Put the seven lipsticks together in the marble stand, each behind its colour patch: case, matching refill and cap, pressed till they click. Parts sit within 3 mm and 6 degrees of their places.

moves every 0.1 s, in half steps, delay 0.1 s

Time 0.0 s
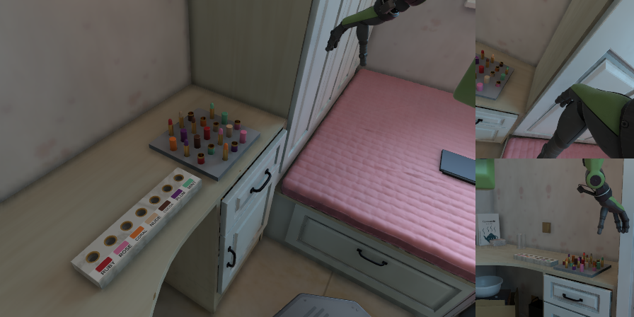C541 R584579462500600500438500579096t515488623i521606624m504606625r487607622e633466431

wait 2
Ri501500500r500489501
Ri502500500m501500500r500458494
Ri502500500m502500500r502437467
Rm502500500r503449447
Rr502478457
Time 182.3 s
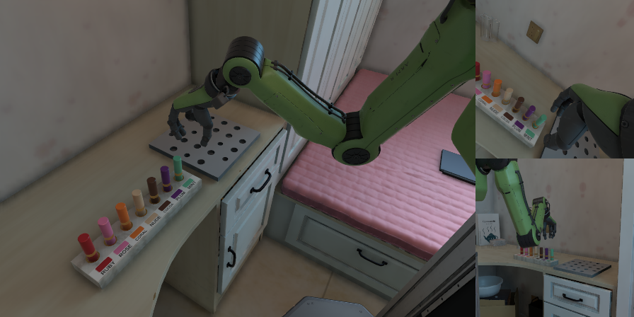C541 R483601385500600500410500544045t515517624i524576625m506577625r490540566e569589375

hold
hold
hold
hold
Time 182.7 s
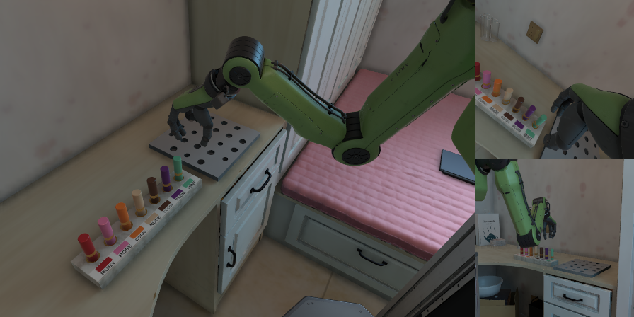C541 R483601385500600500410500544045t515517624i524576625m506577625r490540566e569589375

hold
hold
hold
hold
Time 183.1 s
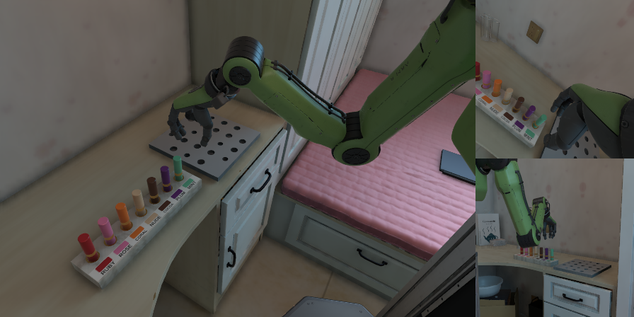C541 R483601385500600500410500544045t515517624i524576625m506577625r490540566e569589375

done
